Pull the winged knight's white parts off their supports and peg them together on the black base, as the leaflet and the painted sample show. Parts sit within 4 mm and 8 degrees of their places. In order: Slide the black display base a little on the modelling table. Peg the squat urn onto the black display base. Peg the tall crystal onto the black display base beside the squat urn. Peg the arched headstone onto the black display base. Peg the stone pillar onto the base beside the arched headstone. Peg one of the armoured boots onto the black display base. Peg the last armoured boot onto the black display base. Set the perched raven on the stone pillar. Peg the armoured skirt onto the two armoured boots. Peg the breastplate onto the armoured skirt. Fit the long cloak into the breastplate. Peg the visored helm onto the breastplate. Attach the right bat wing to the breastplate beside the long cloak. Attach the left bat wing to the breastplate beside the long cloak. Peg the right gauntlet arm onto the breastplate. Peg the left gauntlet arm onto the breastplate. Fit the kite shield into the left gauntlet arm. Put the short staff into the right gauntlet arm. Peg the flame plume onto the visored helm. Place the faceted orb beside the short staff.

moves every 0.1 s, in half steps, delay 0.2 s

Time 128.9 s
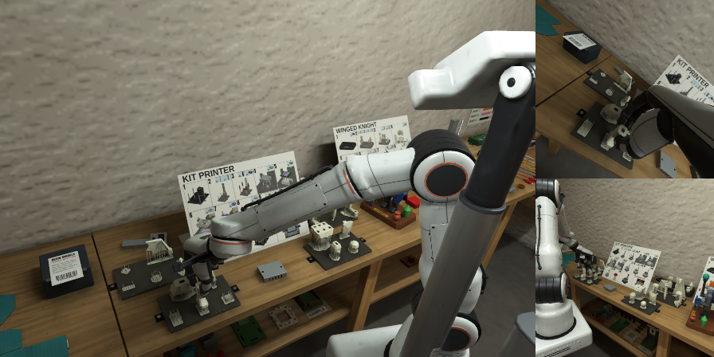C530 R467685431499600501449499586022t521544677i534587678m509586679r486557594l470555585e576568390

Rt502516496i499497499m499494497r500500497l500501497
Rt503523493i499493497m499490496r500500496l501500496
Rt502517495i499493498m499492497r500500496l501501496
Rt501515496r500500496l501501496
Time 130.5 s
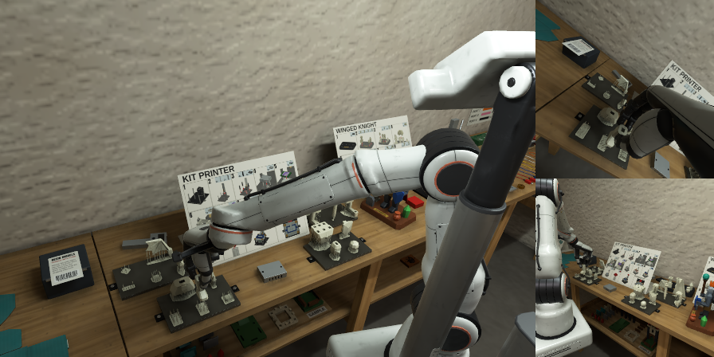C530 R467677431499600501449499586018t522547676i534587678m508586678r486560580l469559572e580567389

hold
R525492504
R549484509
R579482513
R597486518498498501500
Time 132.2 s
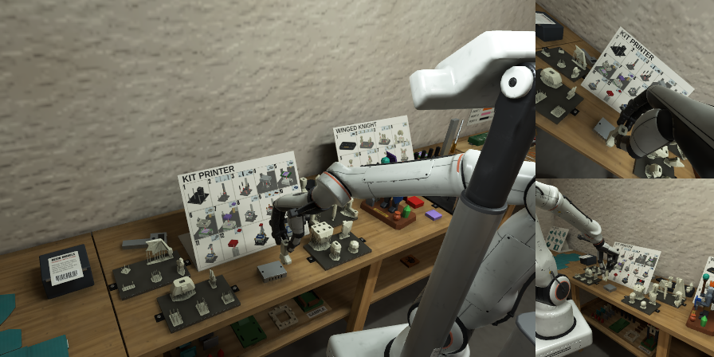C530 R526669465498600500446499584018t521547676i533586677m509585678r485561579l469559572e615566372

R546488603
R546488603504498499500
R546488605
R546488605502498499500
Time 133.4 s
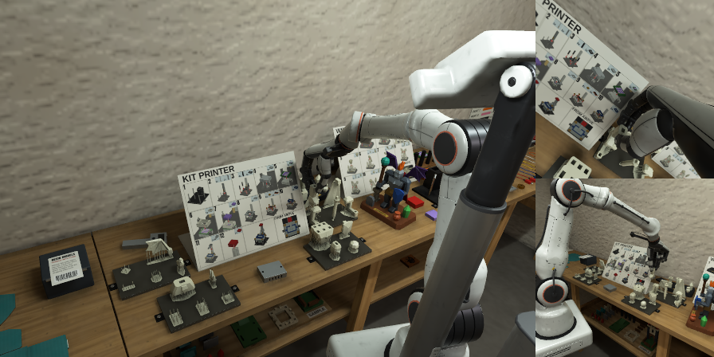C530 R553663537500600500442500581018t521547676i533586677m509585678r485561579l469559572e596569416

R508494609504498501500
R507494607
R510502609
R506516606503500501500
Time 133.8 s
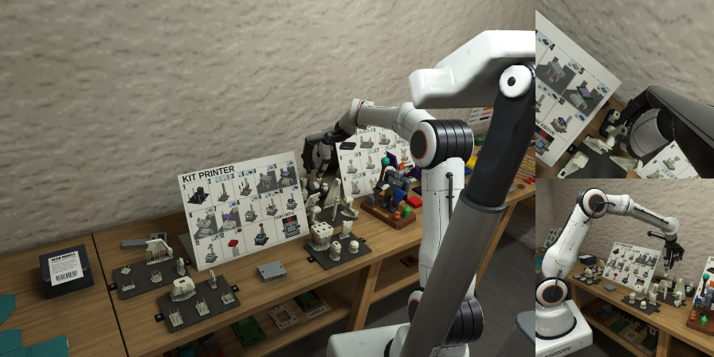C530 R555662561500600500440500580018t521547676i533586677m509585678r485561579l469559572e594580437

R506538597
R504558585503498501500
R502568556
R500566532
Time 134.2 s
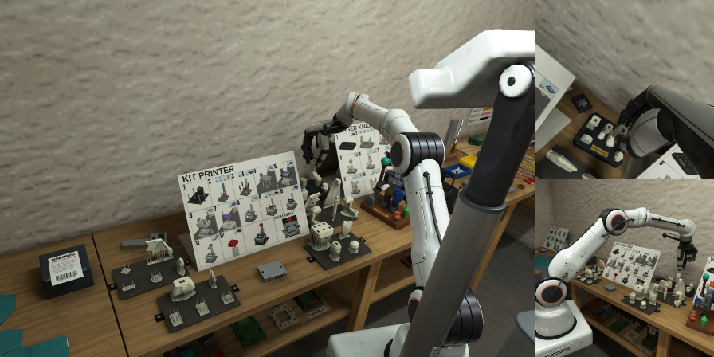C530 R557667580500600500440500580018t521547676i533586677m509585678r485561579l469559572e593600457

R498548511
R497532503
R497516499
R497504499502500499500
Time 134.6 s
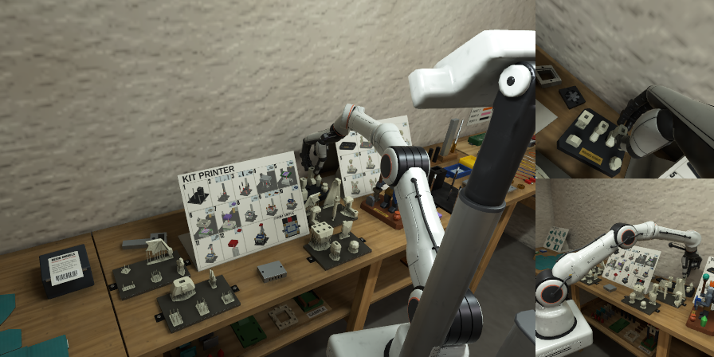C530 R557680587500600500439500580018t521547676i533586677m509585678r485561579l469559572e593606461

R499498498
hold
hold
hold
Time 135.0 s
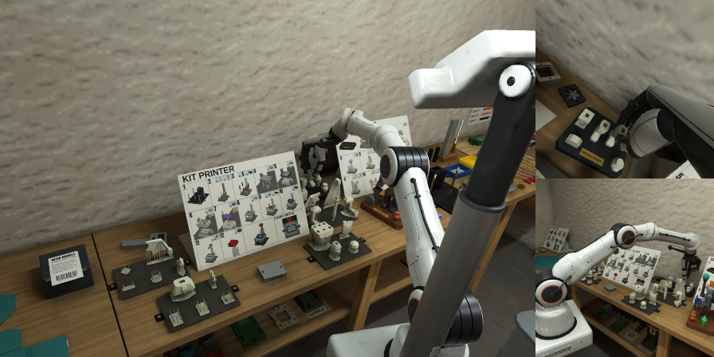C530 R557682587500600501439499580018t521547676i533586677m509585678r485561579l469559572e593606461

hold
R499498496
hold
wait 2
R501500497
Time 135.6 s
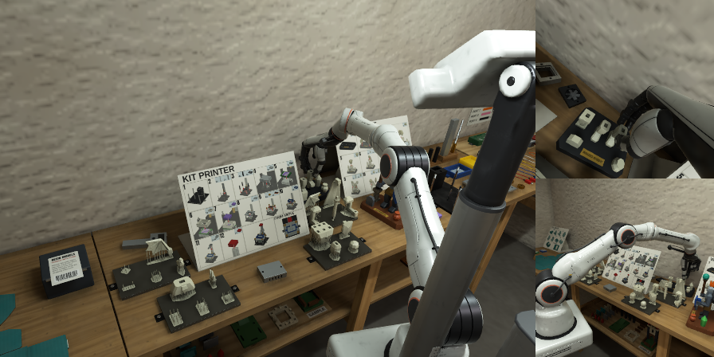C530 R556682587500600501439499580018t521547676i533586677m509585678r485561579l469559572e593606461

R501502496499502498500
R501504497
R499502498
R501502497
R501500497
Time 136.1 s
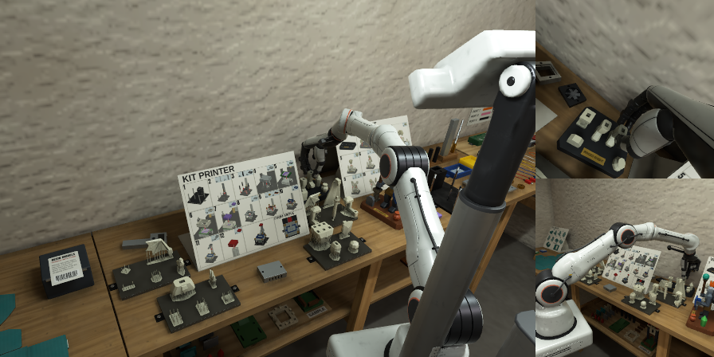C530 R556683587501600501440500580018t521547676i533586677m509585678r485561579l469559572e593606461

hold
R502500499
hold
R501500497
R499500498
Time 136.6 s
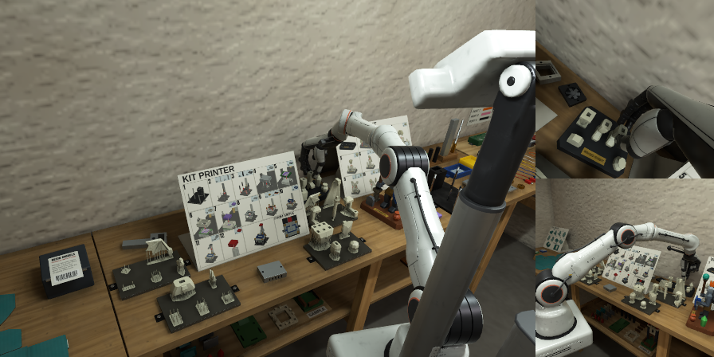C530 R557683587501600501440500580018t521547676i533586677m509585678r485561579l469559572e593606461

R499500498
R501502497
R501502497
hold
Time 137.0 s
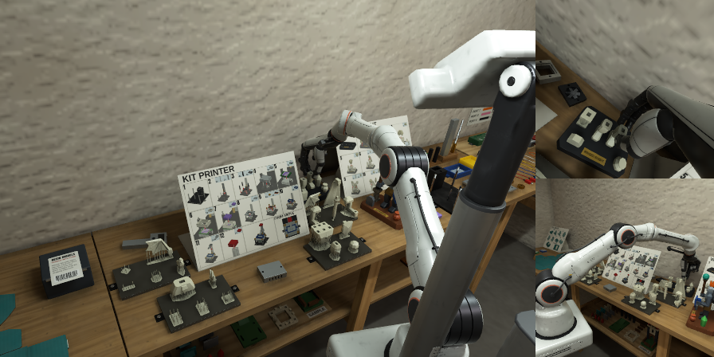C530 R556684587501600501440500580018t521547676i533586677m509585678r485561579l469559572e593606461

hold
hold
R501502497
R501508497
R501510497
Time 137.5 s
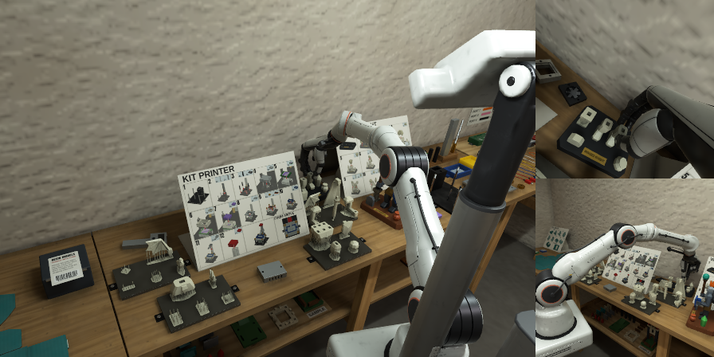C530 R556684587501600501440500580018t521547676i533586677m509585678r485561579l469559572e593606461

R501510497
R501510497
R501510497t503522493
hold
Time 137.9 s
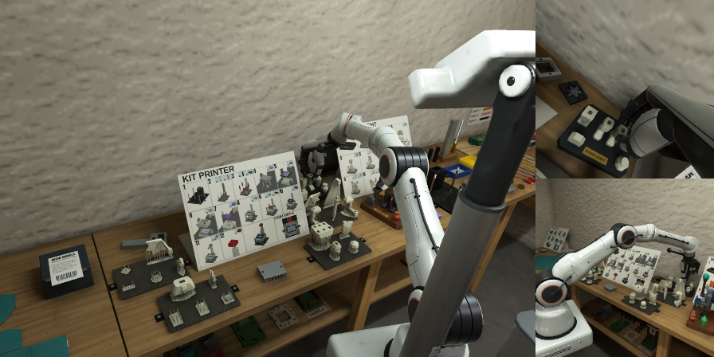C530 R557687587501600501440500580018t521547676i533586677m509585678r485561579l469559572e593606461

R501500497
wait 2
Rt501511497i499495499m500495498
R501498497t500499500i500499500m500499500l500500501
Ri500501500m500501500l500500501
R501498497t500499500i500501500m500501500l501500500
Rt500499500i500502500m500502500l501500500
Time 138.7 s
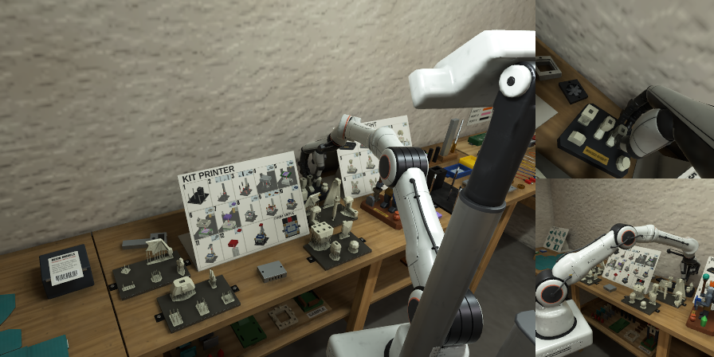C530 R557688587501600501440500580021t521545677i534588678m509586678r485561580l468559573e593607461

Rt500497500i500502500m500503500
Rt500491500i500509500m500510500r501497504l501498503
Ri500509500m500510500r501496505l500498504
Rt500495500i500506500m500506500r500498508l501497508
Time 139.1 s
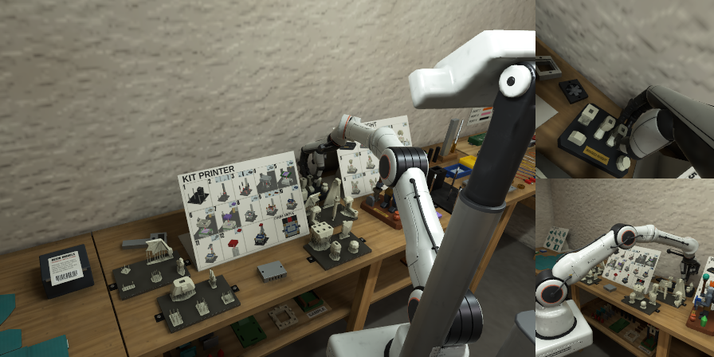C530 R557688587501600501440500580034t521539677i534595678m509594678r486559582l469558574e593607461

Ri500500501m500501500r500499505l501499505
R499494498i500498500m500499500r500500503
R501480497r500500503l501500502
R501462497r500500503l500500502
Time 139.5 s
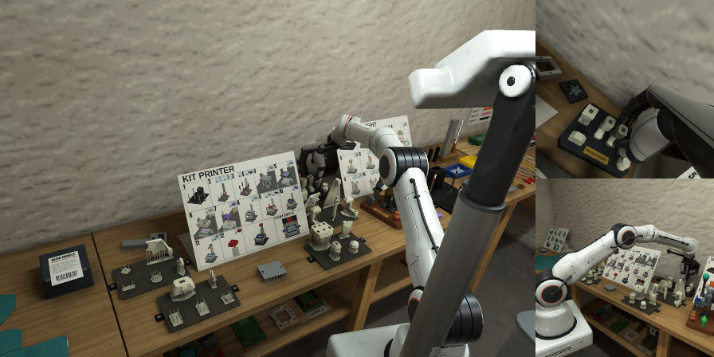C530 R556687587501600501440500580039t521536677i534596678m509597678r486557588l469556580e593607461

R502450499r500500503l500500502
R501450497i500501500r500500503l500500503
R501468497r500500503
hold
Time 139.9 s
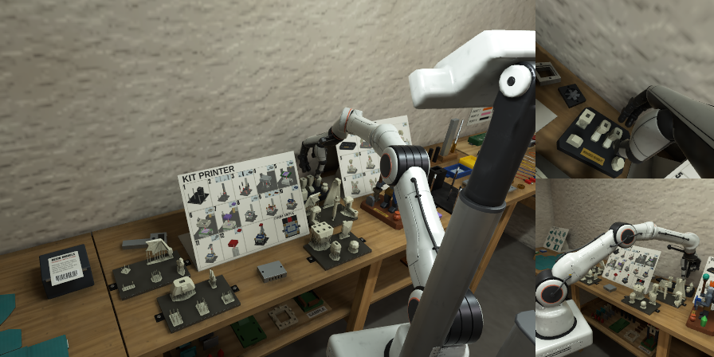C530 R557679587501600501440500580039t521536677i534596678m509597678r486557592l469556583e593605460

hold
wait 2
Rt500495501i499507502m500495497
Rt500479503i497524504m498477480
Rt500463502i495538502m499465453
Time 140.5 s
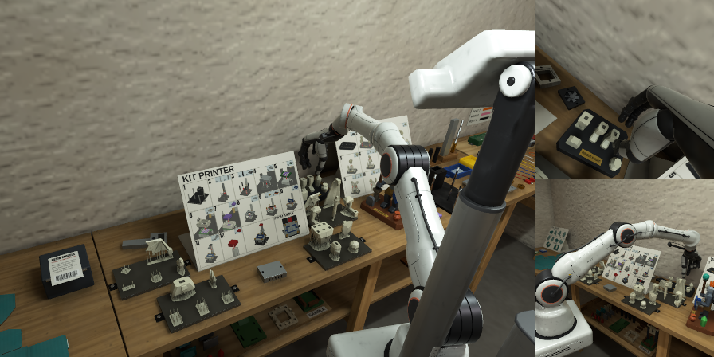C530 R557677587501600501440500580040t521536677i534597678m509596678r486557594l469556584e593605460

Rt501461498i491539496m500476446
Rt500470495i492526494m502491455
Rt500484496i494512496m501500477
Rm501500489
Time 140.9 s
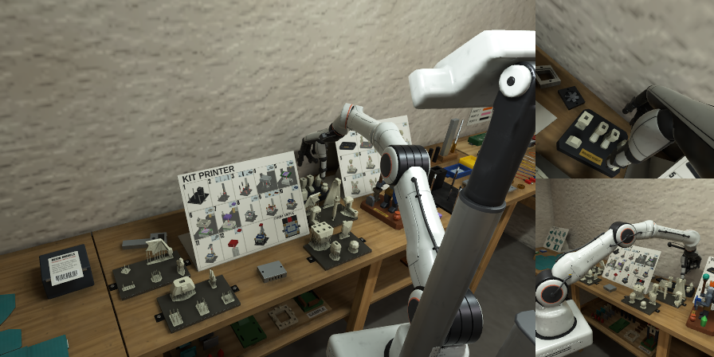C530 R557677587501600501440500580091t522491677i524645678m508562616r486557594l469556584e593605460

Rm500500496
hold
hold
R502482495
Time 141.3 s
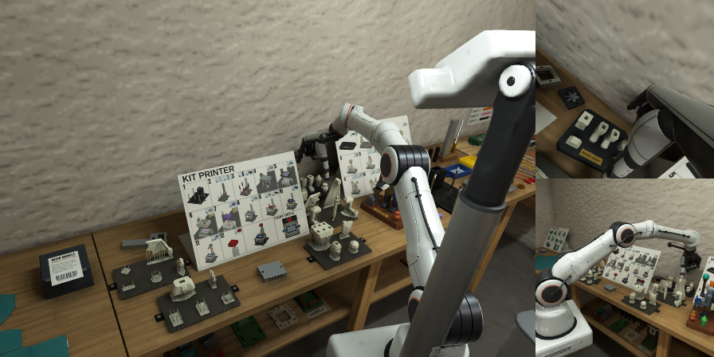C530 R557677587501600501440500580100t521484675i522648676m509562606r486557594l469556584e593605460

R506464492
R509438484
R512420479
R514406474
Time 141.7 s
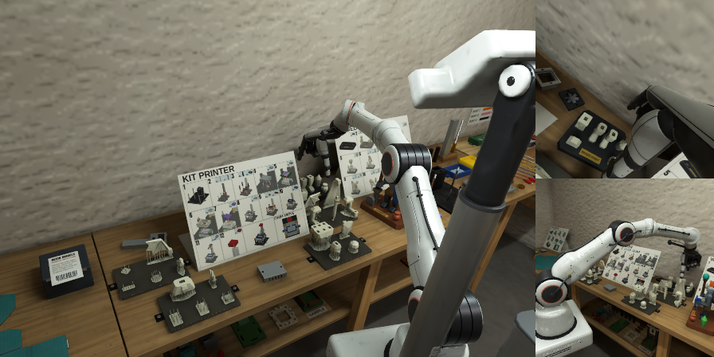C530 R558668584501600501440499580100t521484675i522648676m509562605r486557594l469556584e593602458

R518404471
R517404469
R517402469
R518412473
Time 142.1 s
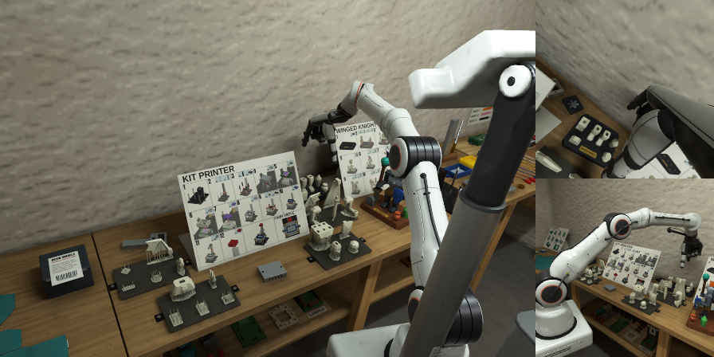C530 R561648579501600502440499580100t521484675i522648676m509562605r486557594l469556584e595594452

R515426476
R513446481
R507462485
R505482490
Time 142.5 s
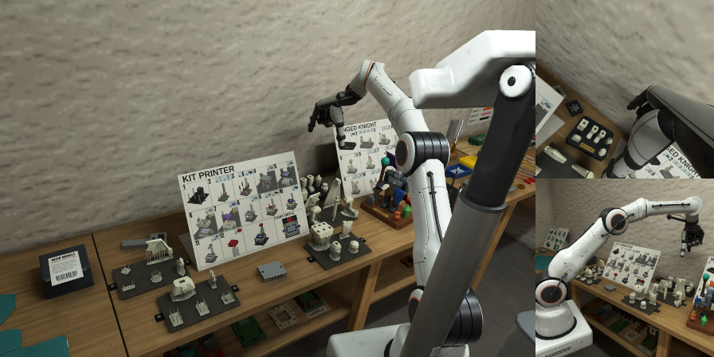C530 R564634575501600502440499580100t521484675i522648676m509562605r486557594l469556584e596591449

hold
hold
hold
R501498497 B504495500
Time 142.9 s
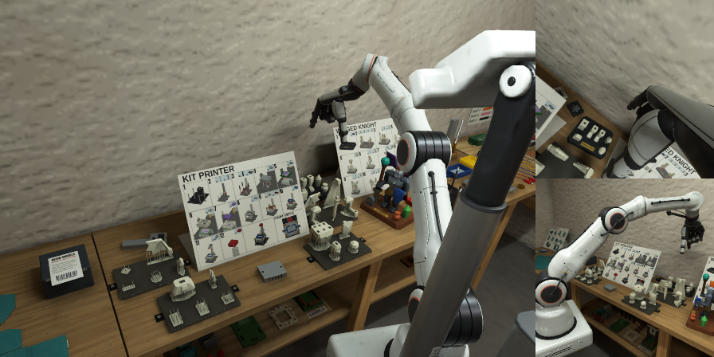C530 R564632574501600501440500580100t521484675i522648676m509562605r486557594l469556584e596590449

B512485500
B522473501
B529463501
B534457501
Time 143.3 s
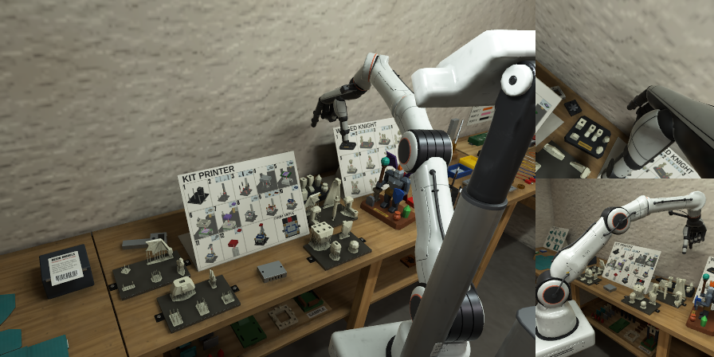C530 R570632581501600501440500580100t521484675i522648676m509562605r486557594l469556584e601590455

B536455501
B534458501
B528465501
B520474501
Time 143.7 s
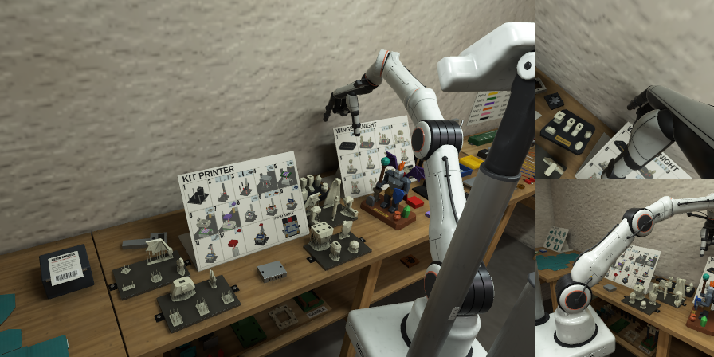C530 R585633600501600501440500580100t521484675i522648676m509562605r486557594l469556584e616591473

B510487500
hold
hold
hold
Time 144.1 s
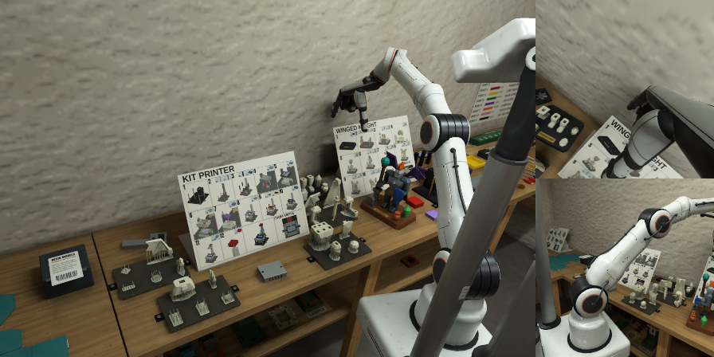C530 R589632605500600501440500580100t521484675i522648676m509562605r486557594l469556584e622590480

hold
hold
hold
hold
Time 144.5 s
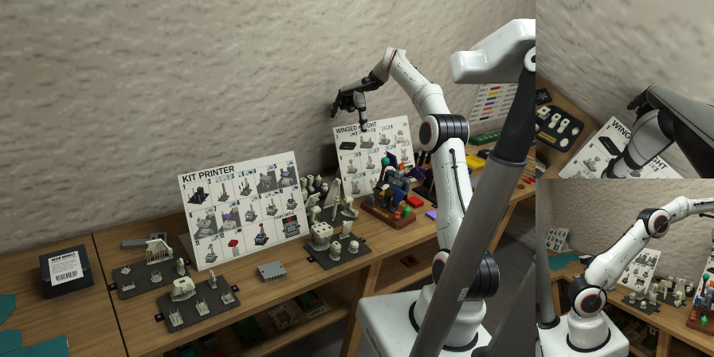C530 R588633605501600501440500580100t521484675i522648676m509562605r486557594l469556584e621590480

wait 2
R500498494t500503501i500496501
R492498477500498500500t500511502i500488502
R481498456500494500500t500516501i500483501
R470504432502490499500t500513500i500486500
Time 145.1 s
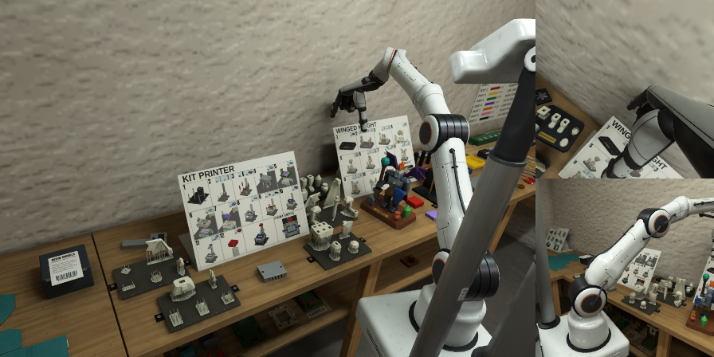C530 R588633603501600501439500579092t521489676i522642678m509562605r486557594l469556584e621588478

R463512415503488501500t500510500i500489500
R459518404503484501500t500511500i500488500
R458522400502482499500t500513500i500487500
R458524402502482499500t500511500i500488500
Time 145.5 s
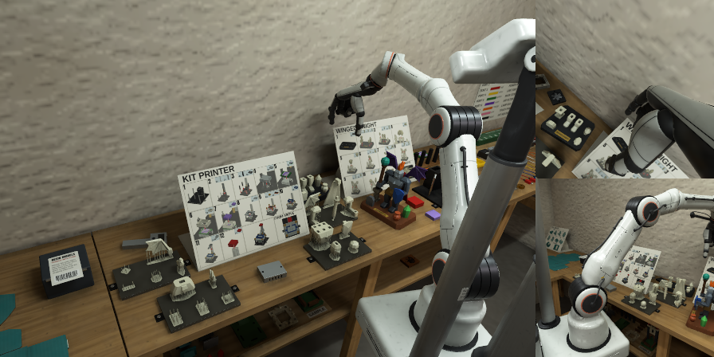C530 R581635589500600503434498575069t521504677i522626678m509562605r486557594l469556584e621576461

R456524403500482500500t500510500i500488500
R458524402500480500500t500510500i500488500
R456524401500478500500t500510500i500488500
R458522402501478502500t500510500i500488500
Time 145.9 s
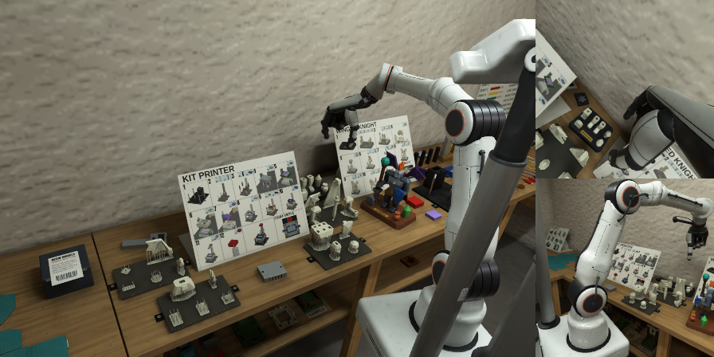C530 R570641566500600506423497563043t521520677i522607678m509562605r486557594l469556584e621568444

R456522403501478502500t500510500i499496500
R458522402500476500500t500511500i499495500
R458524400500476500500t500501500i500497500l501500500
R456524401501476502500t500506498i501488498m500500497r500500497l501500498
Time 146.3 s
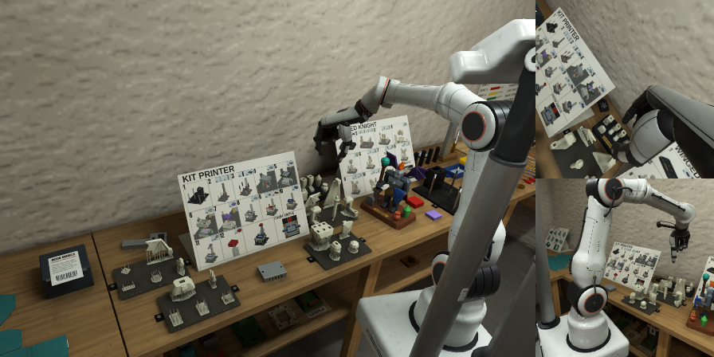C530 R562645548499600508414495551028t521531677i522598678m509562605r486557594l469556584e623565431

R454522404501476502500t500503500i500498500m500500501r499500500l501500500
R453524406501474502500t500506499i500496499m500501500r500500499
R448524408500474500500t500498501i499504501m500500502r500500501
R441524414500476500500t500500501r500500501
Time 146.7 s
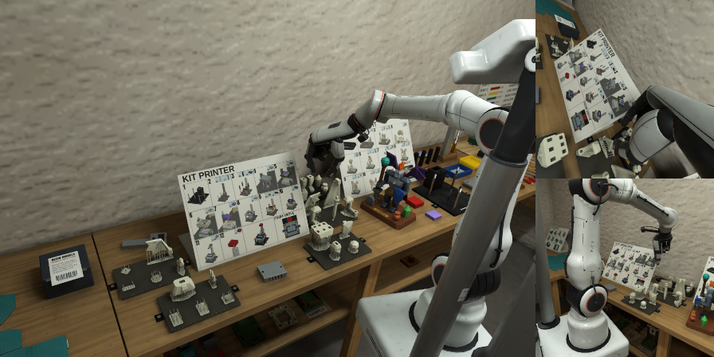C530 R550652524498599510406494533018t522538676i522592678m509562605r486557593l470556584e626564420

R432526418501474502500
R426526424501474502500t500502500
R422524432501474502500
R416524440501476502500
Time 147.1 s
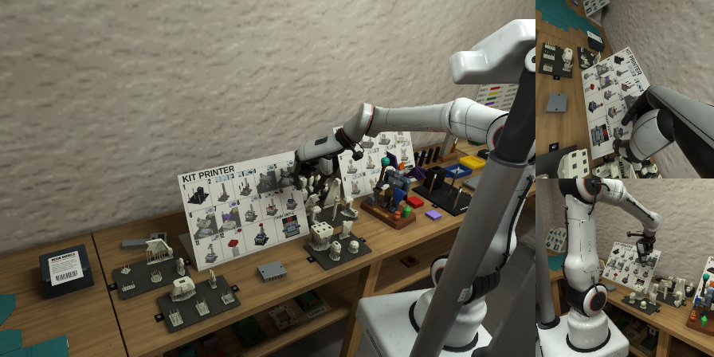C530 R536657506496599512401495514019t521538677i522594678m509561606r486557594l470556585e627564418

R410526446501476504500
R407526451501476504500
R405524456501476504500
R403522457501476504500
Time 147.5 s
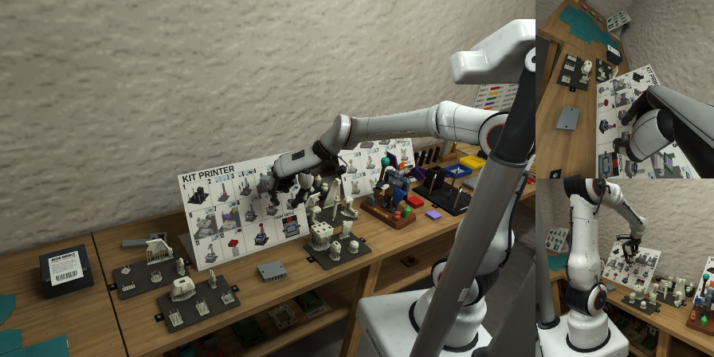C530 R519663495494599513400495499018t522539677i522594678m509561606r486557594l470556585e621564423

R403524457501476504500
R403524457501476504500
R403524457501478504500
R403522457503480503500
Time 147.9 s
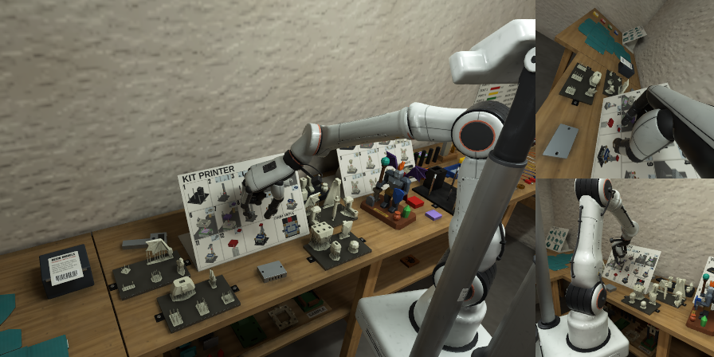C530 R498668486492599513402495481018t522539677i522594678m509561606r486557594l470556585e608567431

R404522459503480503500
R403524457501480504500
R403524457502482506500
R406524458502484506500
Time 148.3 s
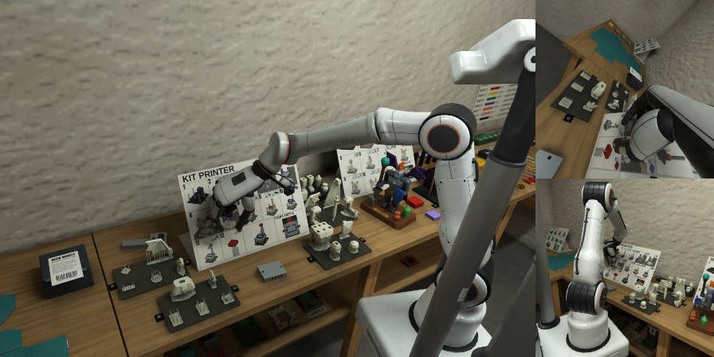C530 R475674476490599514407496464018t522539677i522594678m509561606r486557594l470556585e593573436

R408524459501484504500
R418524464501486504500
R433522470499490504500
R453518480499494504500m499500500
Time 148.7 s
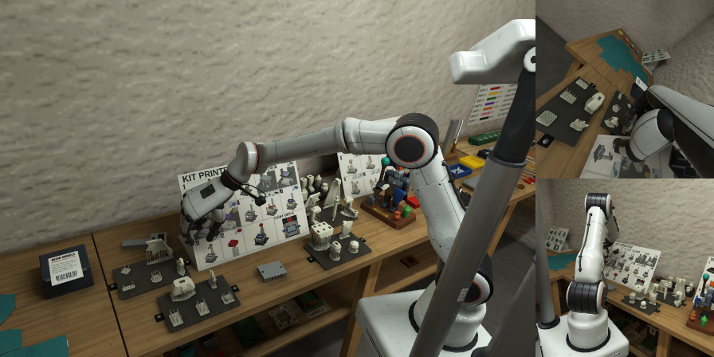C530 R457680468488598514411496454018t522539677i522594678m509561606r486557594l470556585e579582439

R473514488
R488506496
R496500499i501500500
hold
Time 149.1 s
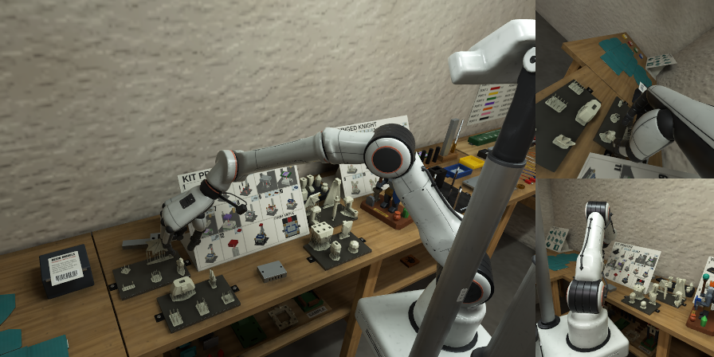C530 R448684464487598514413495450018t522539677i522594678m508562606r486557594l470556585e573586439

hold
hold
hold
R503498501
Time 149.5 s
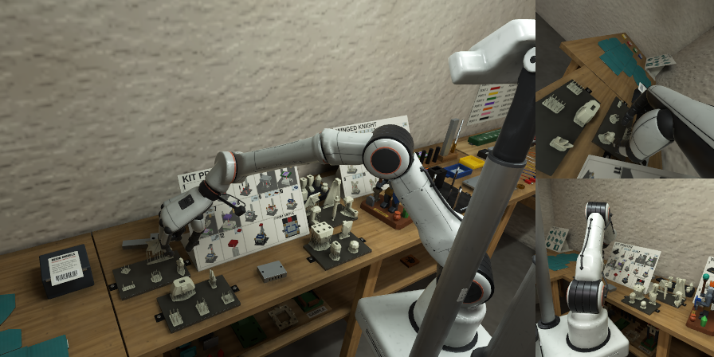C530 R447684464486598513413494451018t522539677i523594678m508562606r486557594l470556585e573586439

hold
R503498501
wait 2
R504518499m499500500
R504538499
R504548499
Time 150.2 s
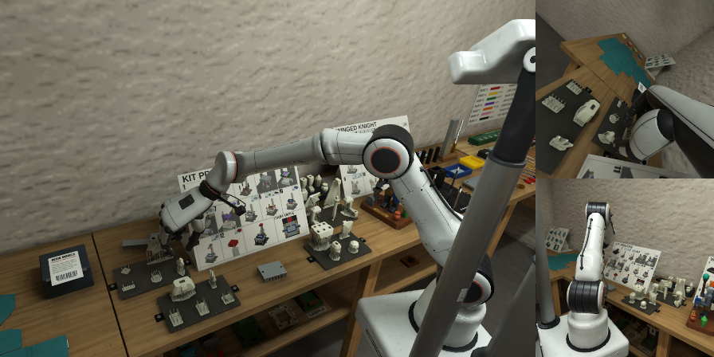C530 R448686464486598513413494451018t522539677i523594678m508562606r486557594l470556585e573586439

R502542499
R502524499m499500500
hold
Ri501501500m499500500
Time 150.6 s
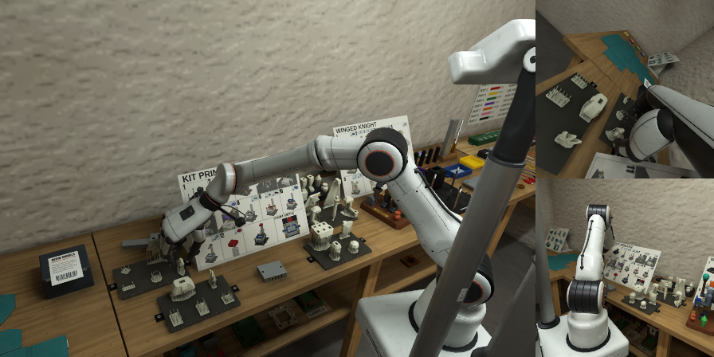C530 R448694464486598513413494451018t522539677i523594678m507562606r486557594l470556585e570589440

hold
Rt500505500i501496500
hold
Rt500505500m499500500
Rt499505500i500496500
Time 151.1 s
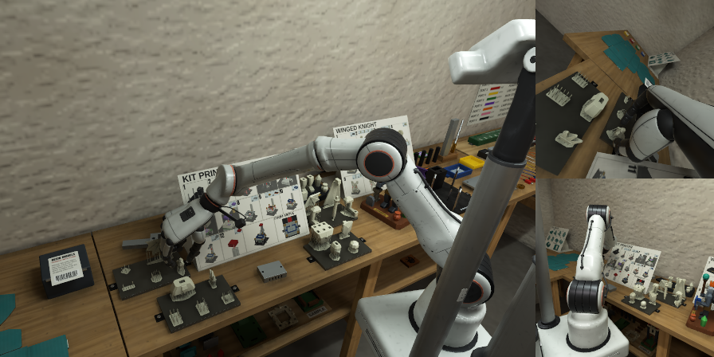C530 R448694464486598513413494451015t522541677i525592678m506562606r486557594l470556585e570589440

Rt500504500i501495500
Rt500504500i501495500
Rt500505500i501494500m499500500
Ri501495500
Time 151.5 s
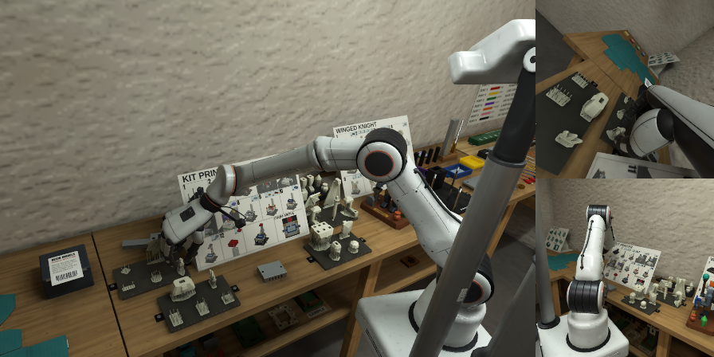C530 R448694464486598513413494451005t521548677i526587679m506561606r486557594l470556585e570589440

Rt500505500i501494500
Rt500501499i499498499m501500500
Rt500507498i499493497m501500498r500500498l500500499
Rt501514495i500487494m502499495r500500496l500500496
